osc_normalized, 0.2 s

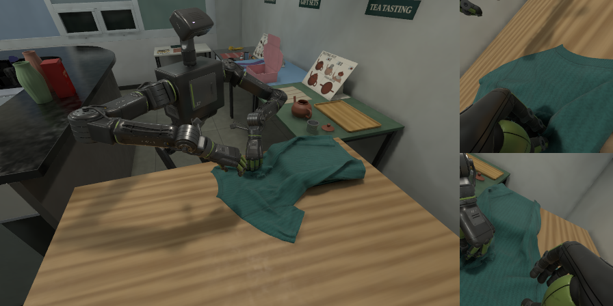R 466 -206 978, -3 22 -97, 69 71 14, 30, tips 15 24 124, 20 69 125, 4 69 125, -13 70 121, -28 72 109. L 412 -28 828, 1 1 -100, -58 82 0, 0, tips 15 -36 125, 21 -52 126, 4 -51 126, -12 -47 122, -28 -49 110. Base. Camera 841 -605 1488, -54 56 -63, 73 68 -3

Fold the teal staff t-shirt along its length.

[0.000, 0.000, 0.000, 0.000, 0.000, 0.000, 0.38, 0.000, 0.000, 0.000, 0.000, 0.000, 0.000, 0.000, 0.000, 0.000, 0.000, 0.000, 0.000, 0.000, 0.000, 0.000, 0.000, 0.000, 0.000, 0.000, 0.000, 0.000, 1.00, 0.006, -0.025, -0.020, -0.002, 0.016, -0.012, 0.001, 0.010, -0.009, 0.000, 0.000, 0.000, 0.000, 0.000, 0.000, 0.000, 0.000, 0.000]
